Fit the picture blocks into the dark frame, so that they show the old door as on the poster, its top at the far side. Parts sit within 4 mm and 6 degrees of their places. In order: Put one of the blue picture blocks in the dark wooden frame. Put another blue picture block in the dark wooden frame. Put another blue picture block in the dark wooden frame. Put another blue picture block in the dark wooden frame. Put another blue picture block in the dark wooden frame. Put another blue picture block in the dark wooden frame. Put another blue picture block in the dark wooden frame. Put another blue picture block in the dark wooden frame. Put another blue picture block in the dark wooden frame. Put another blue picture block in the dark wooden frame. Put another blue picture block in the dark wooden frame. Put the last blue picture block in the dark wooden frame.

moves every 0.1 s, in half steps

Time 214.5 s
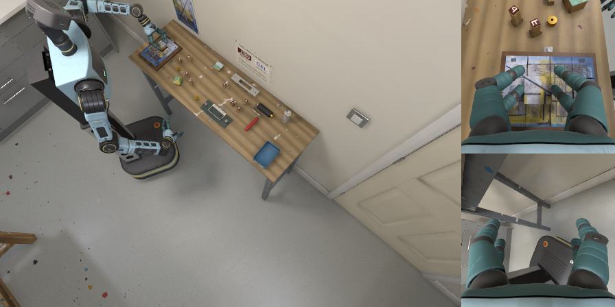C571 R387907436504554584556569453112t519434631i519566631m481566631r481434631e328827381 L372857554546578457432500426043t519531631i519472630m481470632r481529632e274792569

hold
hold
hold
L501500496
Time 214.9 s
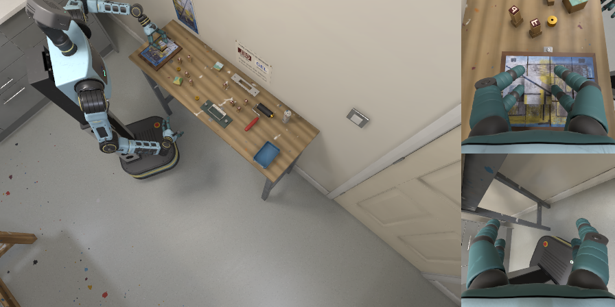C571 R387907436504554584556569453112t519434631i519566631m481566631r481434631e328827381 L372857554546578457432500426043t519531631i519472630m481470632r481529632e274792569

L501504496
L501508496
L498512498
L498514498
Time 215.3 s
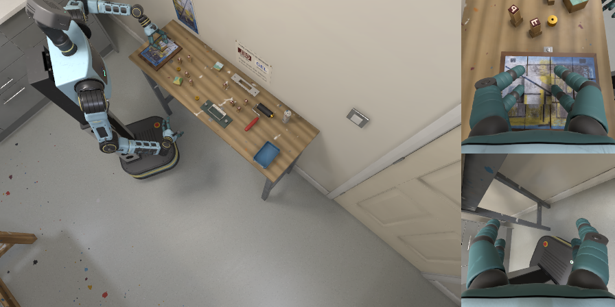C571 R387907436504554584556569453112t519434631i519566631m481566631r481434631e328827381 L372858554546578457432500426043t519531631i519472630m481470632r481529632e274793568

L498514500
L498512500
L498508500
L498504498
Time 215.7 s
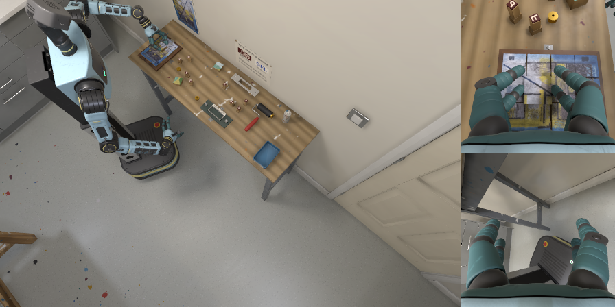C571 R387907436504554584556569453112t519434631i519566631m481566631r481434631e328827381 L372861554546578457432500426043t519531631i519472630m481470632r481529632e275795568

hold
hold
hold
hold
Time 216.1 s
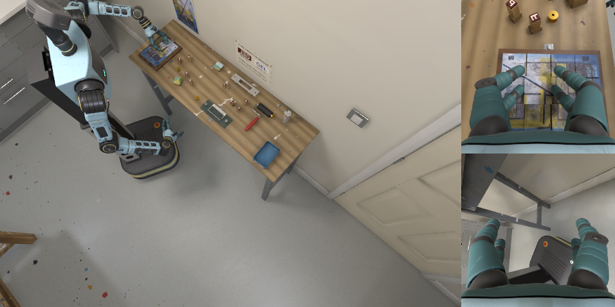C571 R387907436504554584556569453112t519434631i519566631m481566631r481434631e328827381 L372861554546578457432500426043t519531631i519472630m481470632r481529632e275795568

hold
hold
hold
Lm500507499r500493499
